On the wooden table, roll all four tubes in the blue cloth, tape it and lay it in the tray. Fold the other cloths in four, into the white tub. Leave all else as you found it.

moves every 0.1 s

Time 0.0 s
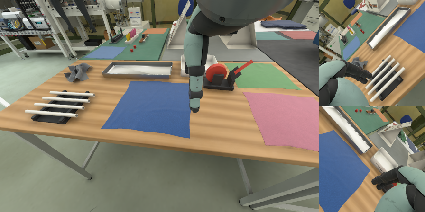C543 R511525292500600500514500599081t513490603i518589604m503590605e582491256 L397514279500600500487500401081t513510603i518411604m503410605e366522212 E508521

R501499499 L501498499
R501496498 L501496498
R501490497501500500500e499489494 L501490497501500500500e500489495
R501483496e499479489 L501484496e500479489
R500477495e498474488 L500478494e499473489
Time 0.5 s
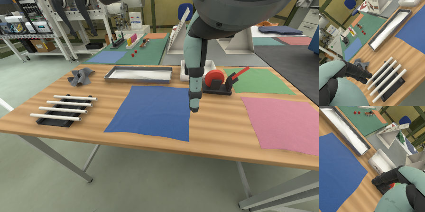C542 R512526294500600501514499599081t513490603i518589604m503590605e582491256 L398515281500600501487501401081t513510603i518411604m503410605e367523213 E508521

R500475496e498473489 L501474495501500500500e499472494
R501472498501500500500e497472488 L501471498e499471499
R502476500e498474490 L501475500e499474500
R501479500e498477492 L501479500e498477500
R501480500e498478493 L501479500e498478499
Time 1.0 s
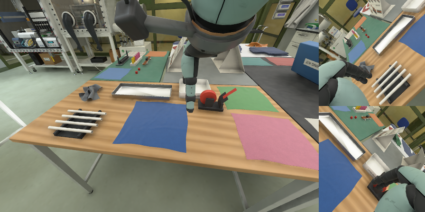C537 R513530304500600502514498599081t513490603i518589604m503590605e582493259 L399519291500600502486502401081t513510603i518411604m503410605e367526221 E508521

R501479499e498478493 L501478499e498478500
R501479499e498477493 L501478499e498478500
R501479499e497477493 L502479499e499477500
R501481499e498479494 L501481499e499478499
R501480500e497479494 L501480500e499479501
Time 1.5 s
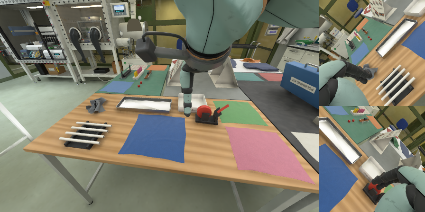C533 R515535313500600502515498599081t513490603i518589604m503590605e583496264 L401524301500600502486502401081t513510603i518411604m503410605e368529230 E508521

R501480500e497479494 L501479500e499479501
R502481500e497479495 L502480500e499479501
R502481500499500500500e497479495 L501479499e499478501
R501480500e496478494 L501478500500500500500e500478501
R501482500e497480495 L502481500499500500500e500480502
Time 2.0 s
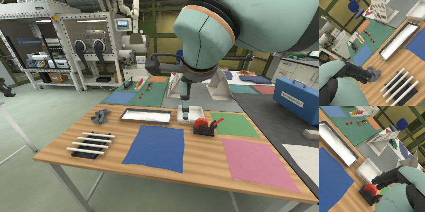C529 R516539322500600501515499599081t513490603i518589604m503590605e582498268 L402527309500600501486501401081t513510603i518411604m503410605e369532238 E508521

R501486500500500501500e498482497 L502486500e499482500
R501492501e499488499 L501492501e499489500
R502498500e499496500
L501499500
R501498499500500500500
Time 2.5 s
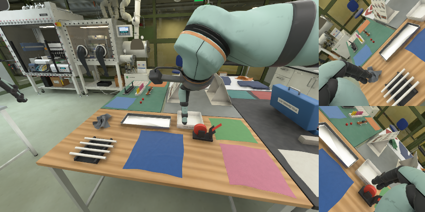C528 R517543325500600500515500599081t513490603i518589604m503590605e582499270 L403531313500600500486500401081t513510603i518411604m503410605e369533241 E508521

hold
hold
B502501500
R501497498 L501497497 B509505500
B520510500
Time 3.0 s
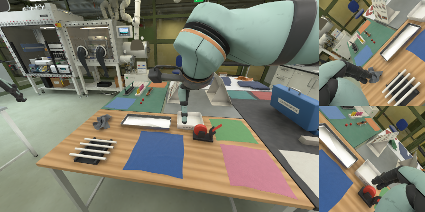C528 R517542326500600501515499599081t513490603i518589604m503590605e582499271 L402530313500600501486501401081t513510603i518411604m503410605e368533242 E508521

B531516500
L498502508499500500500 B541521500
B548525499
B552527499
B554528500
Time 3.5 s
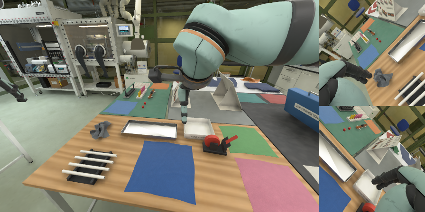C528 R517543325500600500515500599081t513490603i518589604m503590605e583499266 L402531313500600500486500401081t513510603i518411604m503410605e370533238 E508521

L502496496 B552527500
B548525500
B541522500
B532517500
B521511499
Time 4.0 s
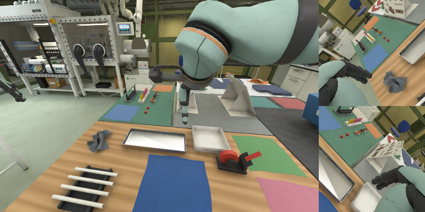C529 R517543324500600500515500599081t513490603i518589604m503590605e584498266 L403531312500600500486500401081t513510603i518411604m503410605e370533238 E508521

B510505500
hold
hold
hold
hold
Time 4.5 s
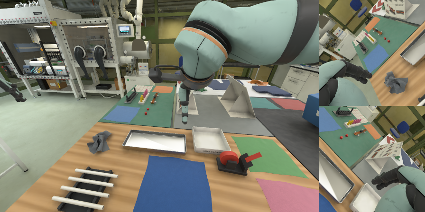C528 R517542325500600501515500599081t513490603i518589604m503590605e582498271 L403530313500600501486501401081t513510603i518411604m503410605e368533242 E508521

hold
hold
hold
hold
hold
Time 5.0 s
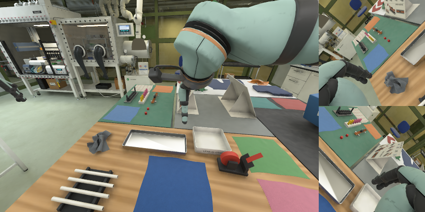C528 R517542325500600500515500599081t513490603i518589604m503590605e582498270 L403530313500600501486501401081t513510603i518411604m503410605e369533241 E508521

E500501
E496514
E489542
E480574
E474595
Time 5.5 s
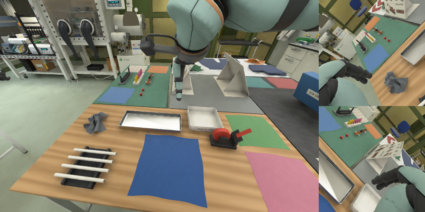C540 R512538328500600500510500600081t513490603i518589604m503590605e580494276 L398526310500600500491500400081t513510603i518411604m503410605e368528236 E505533

E474597
E479577
hold
hold
hold
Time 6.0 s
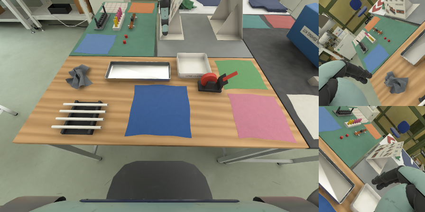C558 R503532333500600500501500600081t513490603i518589604m503590605e575489287 L392521305500600500500500400081t513510603i518411604m503410605e368523229 E500551

hold
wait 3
L501499499
L500501500500499500500
L499505503500498500500
L497510506500497500500
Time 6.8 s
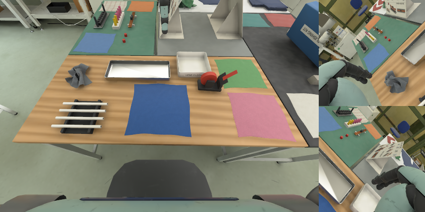C559 R503532333500600500501500600081t513490603i518589604m503590605e575489288 L391522306500600500502500400081t513510603i518411604m503410605e368523229 E500552

L495515508499495500500e498506502
L493521511499494500500e497510503
L492526514500494499500e497511502
R501499499 L493531515500493499500e497512503
L494536516500493500500e497513504
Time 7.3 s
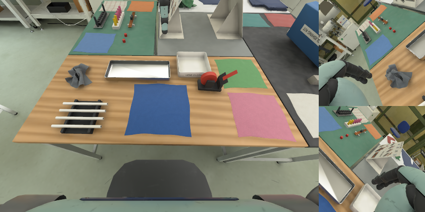C559 R503532333500600500501500600081t513490603i518589604m503590605e575489288 L387536313501600499513499401081t513510603i518411604m503410605e367528230 E500552

L495541517500494501500e497514506
L498544518500496501500e497515507
L502546518500498500500e497516508
L505548517500499500500e497517509
L510547516501501501500e498516511
